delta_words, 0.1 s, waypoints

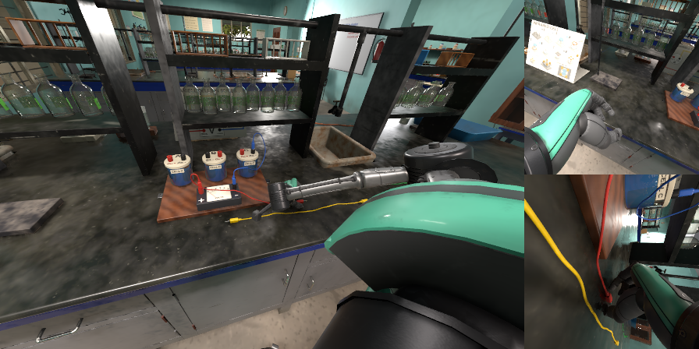R 159 467 472, 69 70 18, -24 -1 97, 16, tips 13 25 125, 15 69 125, 6 44 74, -10 41 66, -22 39 59. L -484 257 17, 41 70 58, 82 0 -57, 16, tips 15 -25 124, 15 -69 126, 6 -44 74, -10 -40 66, -22 -39 60. Base. Head -41 33. Camera 479, 3 59 80, 100 -5 0

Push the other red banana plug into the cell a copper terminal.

R right 0 tipaway 0 close 1t502501500i499501500m500500500r500500500l501499498 L right 1 down 1 away 1t500501500i501501500m500500500r500500499l500500499 B500500500 E500500
